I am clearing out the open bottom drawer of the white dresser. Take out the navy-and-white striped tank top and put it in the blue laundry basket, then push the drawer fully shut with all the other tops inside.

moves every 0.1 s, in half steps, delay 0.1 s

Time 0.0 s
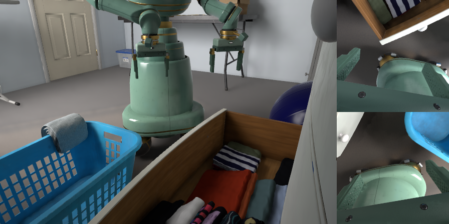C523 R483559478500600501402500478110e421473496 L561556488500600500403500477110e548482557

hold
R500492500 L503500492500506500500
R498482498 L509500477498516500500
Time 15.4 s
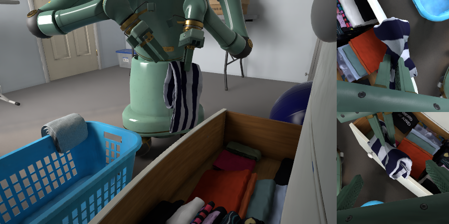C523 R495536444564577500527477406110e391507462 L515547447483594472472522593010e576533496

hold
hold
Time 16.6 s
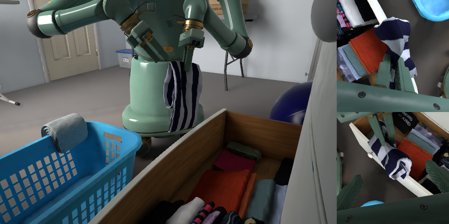C523 R495536444564577500527477406110e391507462 L515547447483594472472522593010e576533496

hold
hold
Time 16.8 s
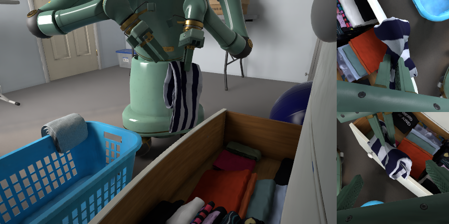C523 R495536444564577500527477406110e391507462 L515547447483594472472522593010e576533496

hold
hold
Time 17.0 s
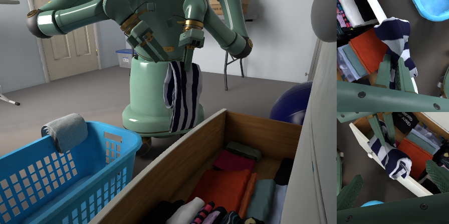C523 R495536444564577500527477406110e391507462 L515547447483594472472522593010e576533496

hold
hold
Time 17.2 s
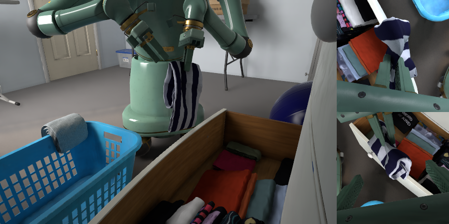C523 R495536444564577500527477406110e391507462 L515547447483594472472522593010e576533496

hold
R516520502
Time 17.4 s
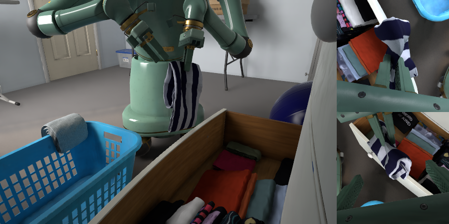C523 R495536444564577500527477406110e391507462 L515547447483594472472522593010e576533496

R534542501500498500500
R549556502
